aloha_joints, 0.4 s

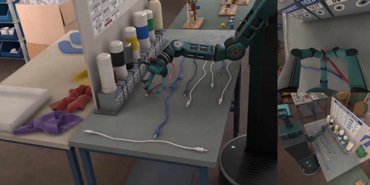R joints 73 26 77 59 -52 121, 374 -518 40, 50 -28 -82, -72 40 -57, 10, tips 0 -11 135, 12 7 136, -13 8 136. Torso joints 661. Base. Camera 1656 18 850, -79 -36 -50, -35 93 -12
[1.278, 0.455, 1.344, 1.022, -0.905, 2.104, 0.07, 0.000, -0.011, 0.135, 0.012, 0.007, 0.136, -0.013, 0.008, 0.136, 0.661, 0.000, 0.000, 0.000]

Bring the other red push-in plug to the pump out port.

[1.298, 0.371, 1.407, 1.113, -0.647, 2.033, 0.00, 0.000, -0.010, 0.136, -0.003, 0.003, 0.124, 0.002, 0.003, 0.124, 0.661, 0.000, 0.000, 0.000]
